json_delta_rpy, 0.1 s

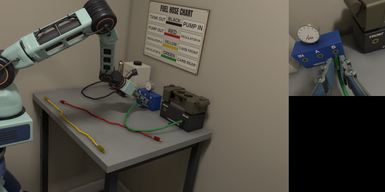R 707 69 68, 82 1 -57, 0 -100 -1, 15. Base. Camera -186 -954 580, 62 71 -34, 77 -62 12

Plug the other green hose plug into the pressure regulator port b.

{"arm": {"position": {"x": 4.6, "y": -0.6, "z": 0.6}, "grip": 0.00}}
